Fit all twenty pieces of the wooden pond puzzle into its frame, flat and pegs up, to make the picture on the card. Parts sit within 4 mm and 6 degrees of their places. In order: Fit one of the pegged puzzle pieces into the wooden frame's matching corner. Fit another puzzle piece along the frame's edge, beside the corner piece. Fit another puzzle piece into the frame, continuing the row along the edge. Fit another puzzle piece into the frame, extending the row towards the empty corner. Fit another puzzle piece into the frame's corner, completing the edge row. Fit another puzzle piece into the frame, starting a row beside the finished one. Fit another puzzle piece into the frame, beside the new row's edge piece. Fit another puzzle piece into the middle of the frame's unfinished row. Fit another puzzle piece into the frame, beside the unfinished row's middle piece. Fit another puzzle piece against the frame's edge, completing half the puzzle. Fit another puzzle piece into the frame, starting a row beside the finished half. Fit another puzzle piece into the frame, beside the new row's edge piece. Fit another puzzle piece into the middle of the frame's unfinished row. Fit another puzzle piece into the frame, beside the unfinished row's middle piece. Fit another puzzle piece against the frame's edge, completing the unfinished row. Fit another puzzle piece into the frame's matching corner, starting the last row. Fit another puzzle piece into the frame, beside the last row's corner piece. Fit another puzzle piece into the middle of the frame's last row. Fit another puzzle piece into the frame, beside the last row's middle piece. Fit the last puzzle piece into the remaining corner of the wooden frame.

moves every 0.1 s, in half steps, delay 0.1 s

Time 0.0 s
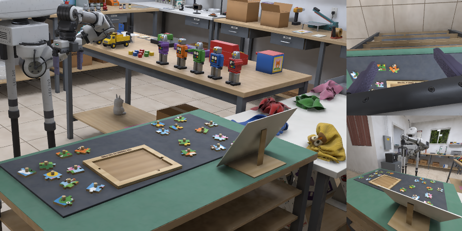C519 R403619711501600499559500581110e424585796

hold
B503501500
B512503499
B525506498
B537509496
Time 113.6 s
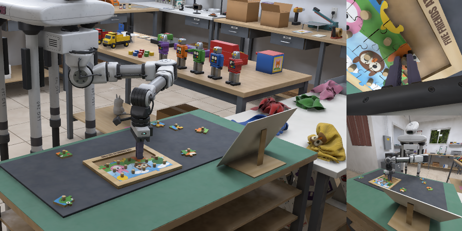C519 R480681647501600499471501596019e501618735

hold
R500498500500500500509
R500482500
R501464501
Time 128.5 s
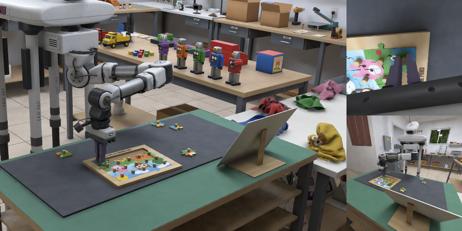C519 R446680633501600499425501566010e496614708

R499506501
R499512501500500500511
hold
hold
hold
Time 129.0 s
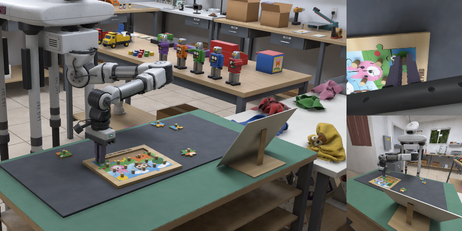C519 R446681633501600499425501566010e496614708

hold
hold
R500496500500500500509
R500480500
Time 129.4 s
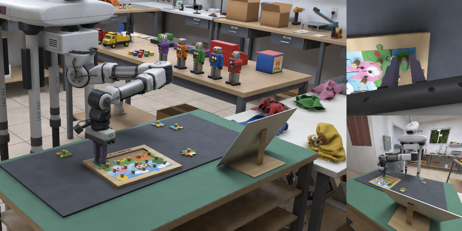C519 R446681633501600499425501566028e496615708

R503464503
R512462517
R524468536
R540480560
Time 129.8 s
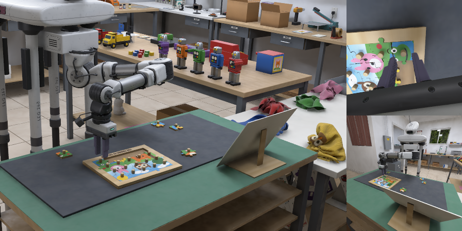C519 R447674636501600499425501566030e496612711

R555488579500502500500
R565492597
R568494608
R567496615501502501500
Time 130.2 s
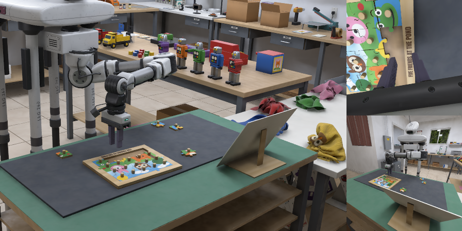C519 R460672654501600499425502567030e499610731

R567496618
R564496618e468516651
R560498620500502500500e453522646
R556502621
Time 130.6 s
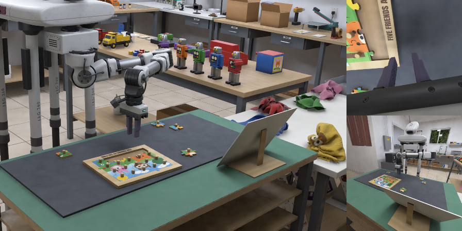C519 R473671679501600499426501568030e495612764

R553502624
R548504624
R543504626501502499500
R541506629
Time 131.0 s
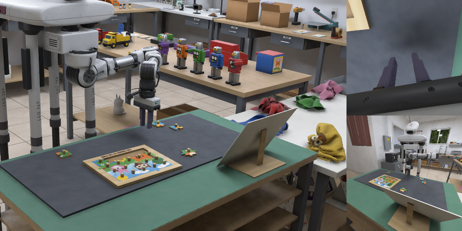C519 R486671709501600499427502568030e474618800

R536506628
R532506618
R529506604501502501500
R522506581
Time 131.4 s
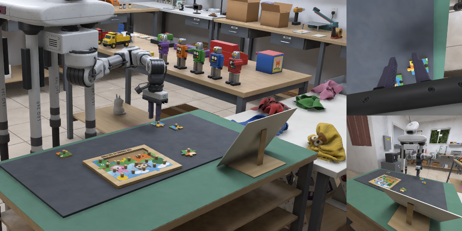C519 R492672732501600499428502569030e457621814

R516506559
R510514536
R506522520
R503518508
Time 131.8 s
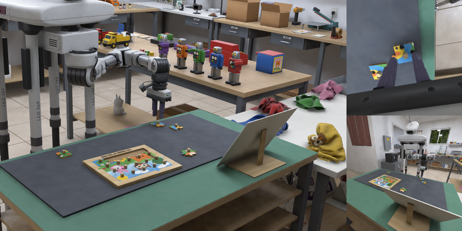C519 R495676744500600499428501569030e445625820

hold
hold
hold
R501520499499500499495
R501536499499500499489
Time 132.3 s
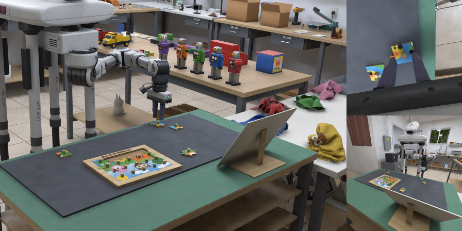C519 R495677744501600500428501569030e445626820

R500532500500500500500
R500516500500500500470
R500506500500500500500
hold
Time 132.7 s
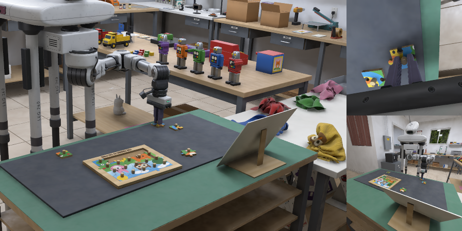C519 R495682744501600499428501569011e445628820

hold
R500500500
R500482500
R500462497500498500500
R494454483500490500500
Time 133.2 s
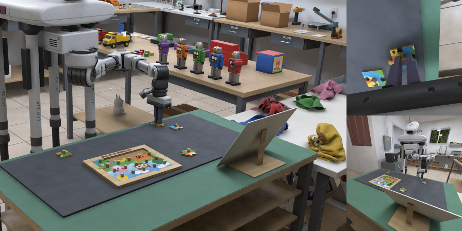C519 R495681744501600499428501569010e445627820

R489456465500480500500
R484468438501470501500
R478478416501462501500e575476458
R471488396500458500500
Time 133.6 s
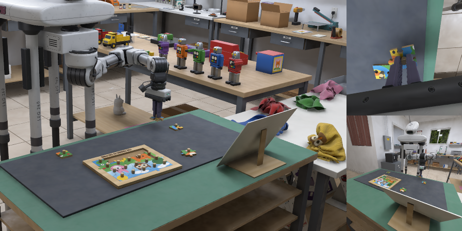C519 R493672736501600500419501559010e451621817

R468492388499458499500
R465494385499458501500
R463496385499458501500
R461496384500458500500
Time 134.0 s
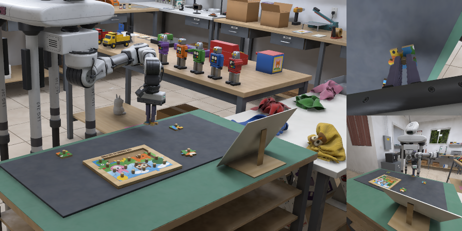C519 R487670713501600500405501532010e471615802

R458498384499458499500e581474387
R457500385497458500500e571480380
R456502387499458501500e560476372
R453502387500460500500e550476368
